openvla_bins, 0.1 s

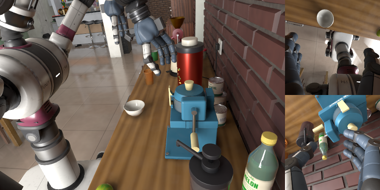R 65 -99 590, 45 81 38, 51 -58 63, 54, tips 0 -41 145, 23 30 147, 0 30 147, -23 30 147. L -99 -252 800, 12 87 48, -3 49 -87, 126, tips 0 76 145, 23 -74 147, 0 -74 147, -23 -74 147. Camera 593, -12 -87 -48

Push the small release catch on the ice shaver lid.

136 129 142 130 139 127 85 128 131 128 128 128 128 128 128 128 128 128 128 128 128 128 128 128 128 255 128 128 128 128 128 128 128 128 128 128 128 128
